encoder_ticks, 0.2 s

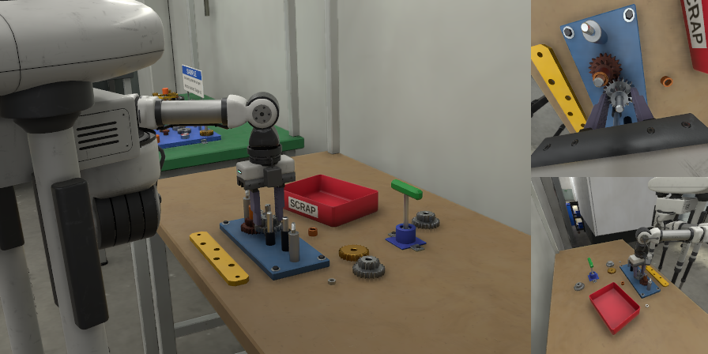R joints -82 100 85 121 79 89 65, 624 142 878, 0 0 -100, 97 -25 0, 39. Torso joints 557. Base. Camera -105 -815 1340, 58 76 -30, 79 -62 -5
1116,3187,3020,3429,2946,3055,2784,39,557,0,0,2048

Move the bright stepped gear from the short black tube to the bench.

1115,3198,3001,3424,2927,3067,2787,27,558,0,0,2048
